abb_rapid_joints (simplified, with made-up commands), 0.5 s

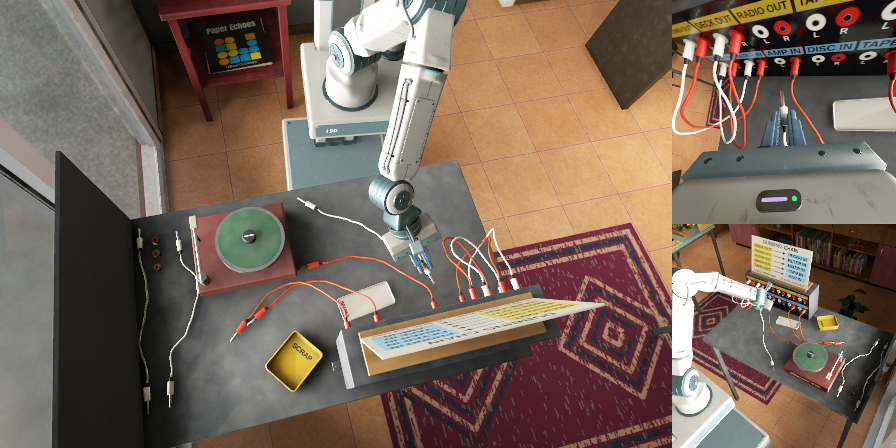R joints -27 31 -35 109 78 41 -75, 637 85 102, 46 40 -79, 31 -91 -28, 10. Torso joints 393. Camera 882 -194 1020, -37 9 -93, 12 99 5
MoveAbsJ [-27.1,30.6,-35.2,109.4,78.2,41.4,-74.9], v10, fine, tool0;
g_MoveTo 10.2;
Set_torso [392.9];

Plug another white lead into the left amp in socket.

MoveAbsJ [-31.2,37.1,-34.1,104.2,86.0,32.9,-64.1], v150, fine, tool0;
g_MoveTo 0.0;
